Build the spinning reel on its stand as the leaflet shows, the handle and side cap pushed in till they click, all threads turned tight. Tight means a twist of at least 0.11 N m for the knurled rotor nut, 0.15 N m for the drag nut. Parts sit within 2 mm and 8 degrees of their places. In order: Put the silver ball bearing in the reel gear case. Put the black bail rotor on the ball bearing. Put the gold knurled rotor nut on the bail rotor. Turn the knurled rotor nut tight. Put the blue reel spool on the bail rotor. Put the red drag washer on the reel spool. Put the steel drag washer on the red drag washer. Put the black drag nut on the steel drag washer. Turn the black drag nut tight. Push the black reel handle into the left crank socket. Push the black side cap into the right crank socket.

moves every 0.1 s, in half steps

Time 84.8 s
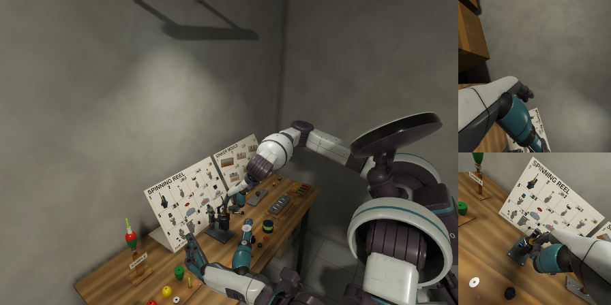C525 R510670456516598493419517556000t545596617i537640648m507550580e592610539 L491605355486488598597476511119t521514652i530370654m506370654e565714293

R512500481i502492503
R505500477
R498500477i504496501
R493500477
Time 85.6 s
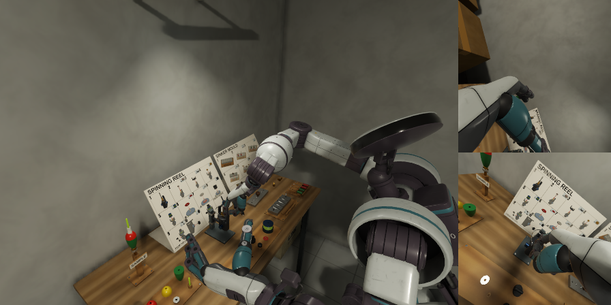C525 R509669449516598493419517556000t545596617i540628652m507550580e587610535 L491605354486488598597476511119t521514652i530370654m506370654e565714293

R478502500i502506498
R478502505i502507498e496496495
R481502511i501510497
R485502516i500509497
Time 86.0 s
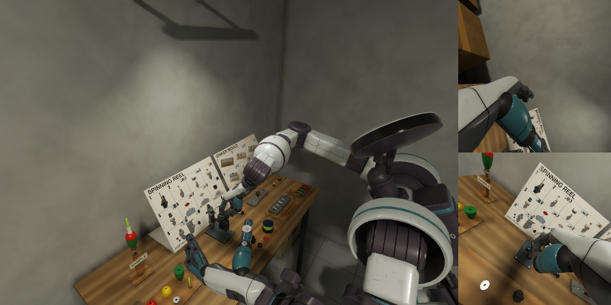C525 R506669449516598494418517555000t545596617i543630651m507550580e586610533 L491605354486488598596476511119t521514652i530370654m506370654e565714293

R489500521i500510497
R493500522
R498500522i498507498
R500500514i496502499
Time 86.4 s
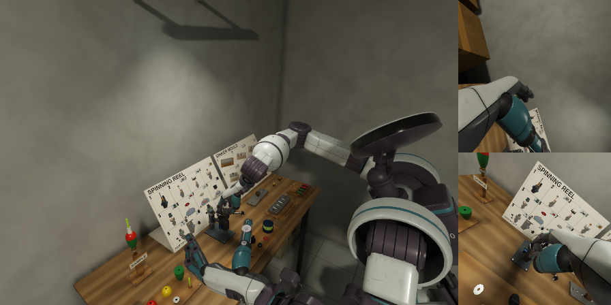C525 R504670453517598493419517555000t545596617i544641648m507550580e588611535 L491605354486488598597476511119t521514652i530370654m506370654e565714293

Ri496502500
Ri496500500
Ri497497501
Ri498495502
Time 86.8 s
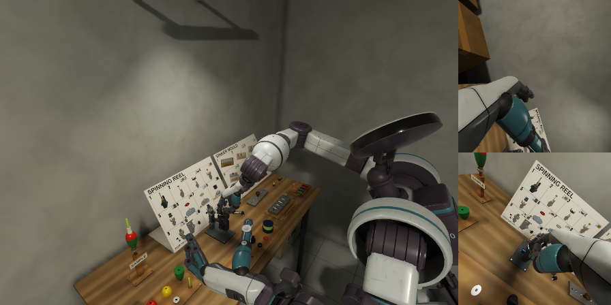C525 R504670454517598493419517556000t545596617i539642647m507550580e588611535 L491605354486488598596476511119t521514652i530370654m506370654e565714293

R503500502
R506500506i500495502
R508502510
R510502511i500494502
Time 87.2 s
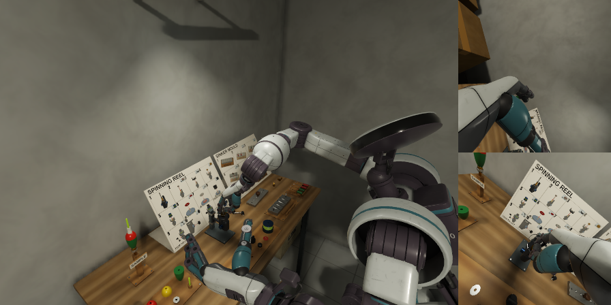C525 R504670455516598494419517556000t545596617i540641648m507550580e589611536 L491605354486488598596476511119t521514652i530370654m506370654e565714293

R512502508i499493503
R513500506i499492503
R514500504i499491503
R516500501
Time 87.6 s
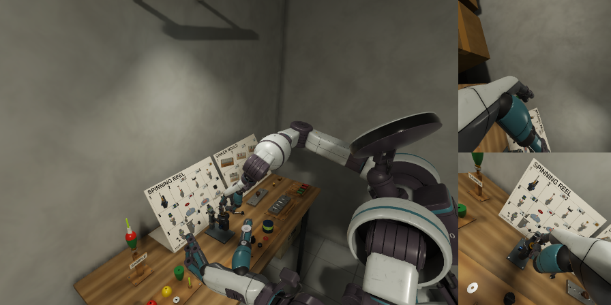C525 R506670457516598494419517556000t545596617i540639648m507550580e590611538 L491605355486488598596476511119t521514652i530370654m506370654e565714293

R515500498i499491503
R516500494i500491503
R513500491i501492503
R512500489i502493503e499492497
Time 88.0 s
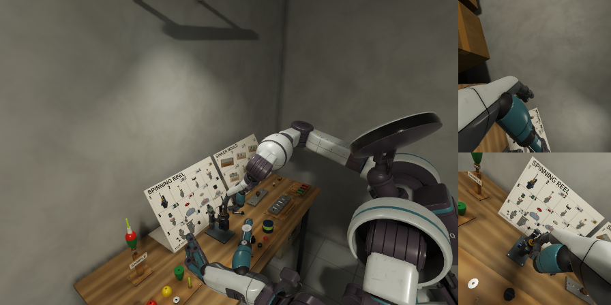C525 R509670456516598493419517557000t545596617i537634650m507550580e591611539 L491605355486488598597476511119t521514652i530370654m506370654e565714293

R509500489
R509500487i503497501
R507502485i504498501
R502502485
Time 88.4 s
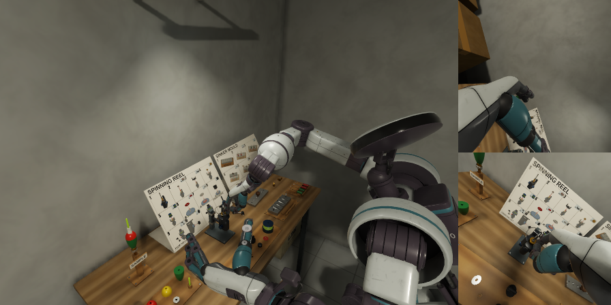C525 R511670455516599494419517557000t545596617i537632651m507550580e591610538 L491605355486488598597476511119t521514652i530370654m506370654e565714293

R501502484i505499500
R497502482
R496502481i506498500
R492502483i507501499
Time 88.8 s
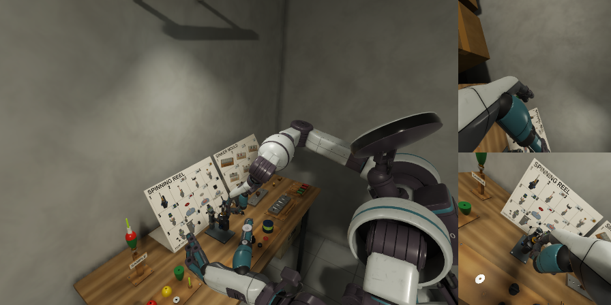C525 R511669452516599494420516557000t545596617i539629652m507550580e590610537 L492605355486488598597476511119t521514652i530370654m506370654e565714293

R490502486i506503499
R489502491i503504498
R490502494i502506498
R487502494i502507498
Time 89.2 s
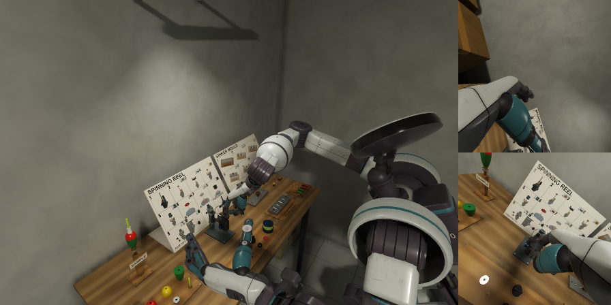C525 R510669450516598494419517556000t545596617i542628652m507550580e588610535 L491605354486488598597476511119t521514652i530370654m506370654e565714293

R486502496i502510497
R484502499i501509497
R483502504i500509497
R484502506i500509496
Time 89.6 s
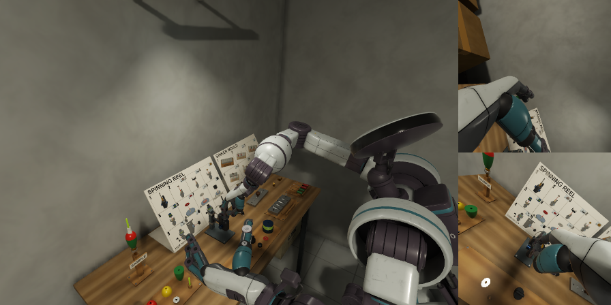C525 R507670449516598494418517555000t545596617i544633651m507550580e586610534 L491605354486488598596476511119t521514652i530370654m506370654e565714293

R487502509i499509496
R488500511i498508497
R490500512
R492500512i496502499
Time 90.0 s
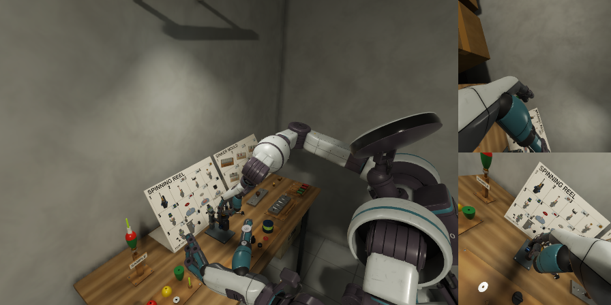C525 R505670450517598494419517555000t545596617i543643647m507550580e586611534 L491605354486488598596476511119t521514652i530370654m506370654e565714293

R495500511i496498501
R497500512i496499501e505492503
R499500513i497498501
R501500513i498497501
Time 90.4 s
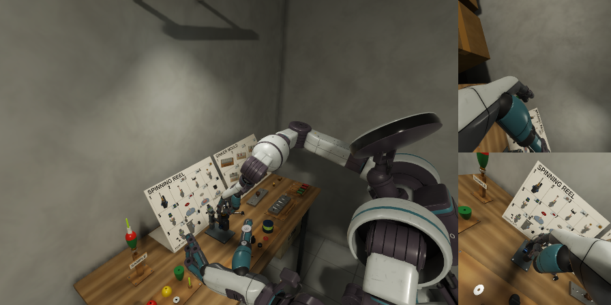C525 R504670452517598494419517555000t545596617i540643647m507550580e587610534 L491605354486488598596476511119t521514652i530370654m506370654e565714293

R504500512i499494502
R505500510
R508500510i499495502
R509500508i499494502
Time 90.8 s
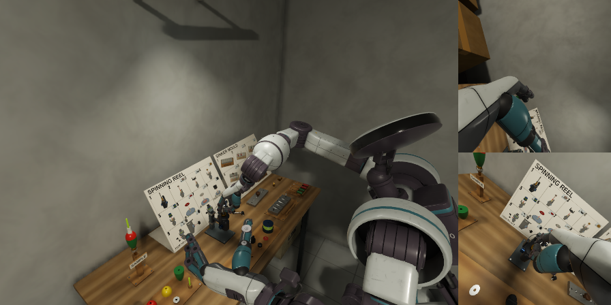C525 R504670455516598494419517556000t545596617i539640648m507550580e589610536 L491605354486488598597476511119t521514652i530370654m506370654e565714293

R512500508
R513500506i500494503
R513500501i500494503
R514500500i500493503
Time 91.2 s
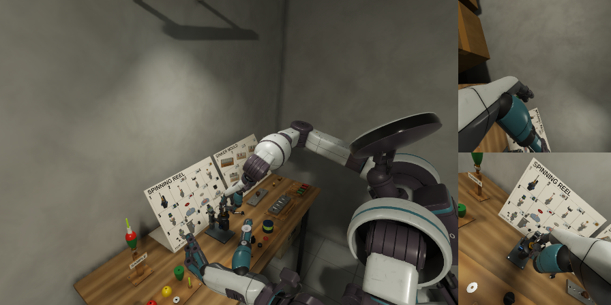C525 R506670457516598494419517556000t545596617i539639649m507550580e591610538 L491605355486488598597476511119t521514652i530370654m506370654e565714293

R514500497i500492503
R513500494i500491503
R513500491i501492503
R512500489
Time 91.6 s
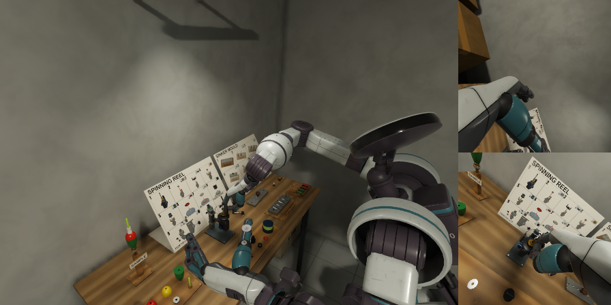C525 R509670457516598494419517557000t545596617i538636650m507550580e591610539 L491605355486488598597476511119t521514652i530370654m506370654e565714293

R511500486
R510500485i503495501
R507502485
R504502483i504498500
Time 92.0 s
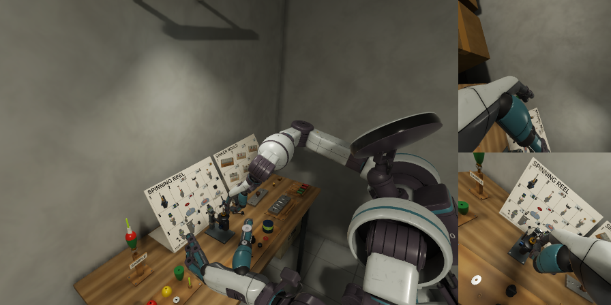C525 R511670455516599494419517557000t545596617i538632651m507550580e591610538 L491605355486488598597476511119t521514652i530370654m506370654e565714293

R499502483i505499500
R499500480i505499500
R497500479i506498501
R492500479i507498501
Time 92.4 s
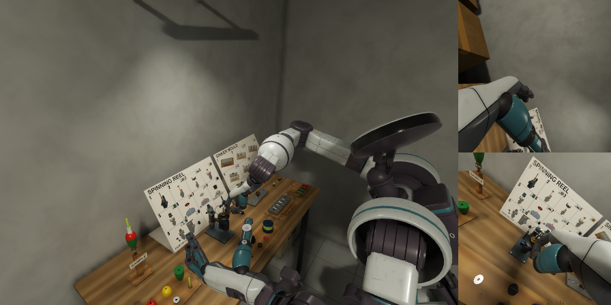C525 R511670453516598494421517558000t545596617i535635650m507550580e590610537 L491605355486488598597476511119t521514652i530370654m506370654e565714293

R500500500500498500500i508498501
R503500502500494500500i509499500
Ri509500500
Ri508500500
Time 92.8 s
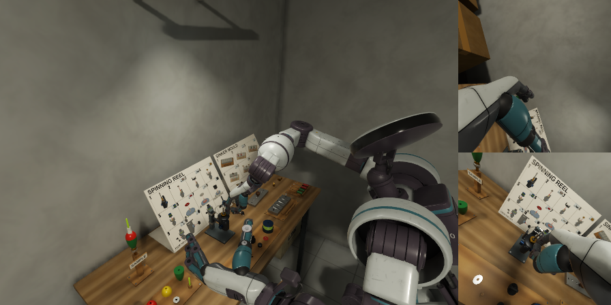C525 R512670454516599494421517559000t545596617i538635650m507550580e590610537 L491605354486488598597476511119t521514652i530370654m506370654e565714293

Ri509499500
Ri509499499
R500500493497492501500i509500499
R503500495
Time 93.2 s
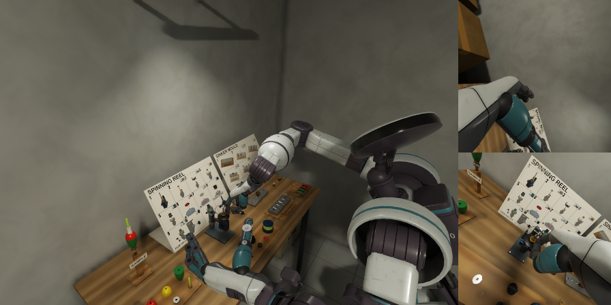C525 R512670454516598494421517559000t545596617i540635650m507550580e590610538 L491605355486488598597476511119t521514652i530370654m506370654e565714293

R507500497496490500500
R506496499
R504490498
R500476496i505498500
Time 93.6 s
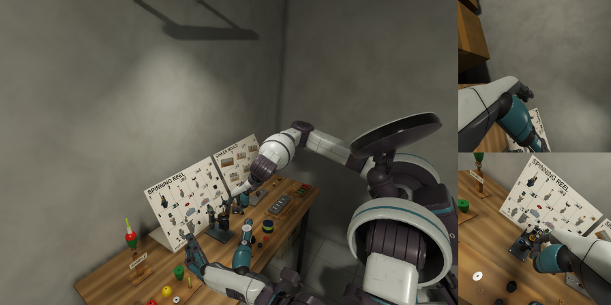C525 R513669455517598493420518557000t545596617i544636649m507550580e592611539 L491605355486488598597476511119t521514652i530370654m506370654e565714293

R499462494
R499456497i500501500
R500464496i494501500
R499478480i493501500e489480484
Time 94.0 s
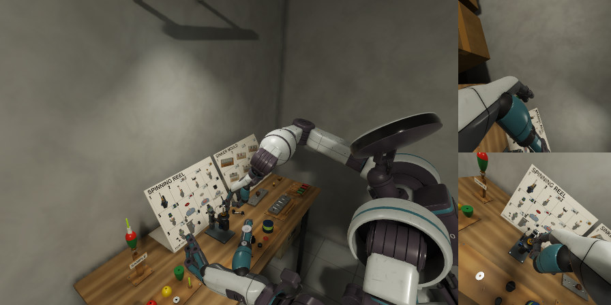C525 R513662454517598493419518555000t545596617i545636650m507550580e593608539 L491605354486488598597476511119t521514652i530370654m506370654e565714293

R498492470
R497498475
hold
hold
